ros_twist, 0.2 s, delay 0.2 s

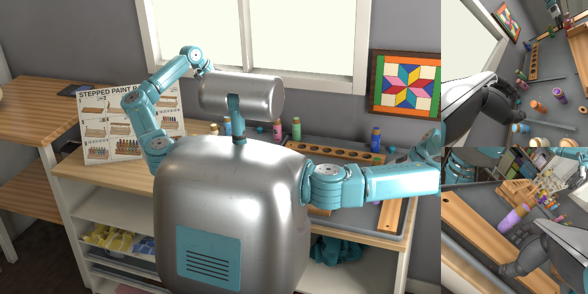R 518 -364 35, 0 0 -100, -3 100 0, 60, tips 15 10 125, 24 85 125, 6 85 125. L 623 279 241, 0 0 -100, -64 77 0, 29, tips 14 -25 125, 24 -69 126, 7 -69 126. Base. Camera -887 -479 1082, 75 40 -53, 41 -91 -10

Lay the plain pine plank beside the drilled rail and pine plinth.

right_twist: {linear: {x: -0.001, y: -0.001, z: -0.013}, angular: {x: 0.00, y: 0.00, z: 0.00}}
right_gripper: {position: 0.053}
right_thumb: {thumb_x: 0.000, thumb_y: -0.014, thumb_z: 0.000}
right_index: {index_x: 0.000, index_y: -0.015, index_z: -0.001}
right_middle: {middle_x: 0.000, middle_y: -0.005, middle_z: 0.000}
left_twist: {linear: {x: 0.000, y: 0.000, z: 0.000}, angular: {x: 0.00, y: 0.00, z: 0.00}}
left_gripper: {position: 0.028}
left_thumb: {thumb_x: 0.000, thumb_y: 0.000, thumb_z: 0.000}
left_index: {index_x: 0.000, index_y: 0.000, index_z: 0.000}
left_middle: {middle_x: 0.000, middle_y: 0.000, middle_z: 0.000}
cmd_vel: {linear: {x: 0.000, y: 0.000}, angular: {z: 0.00}}
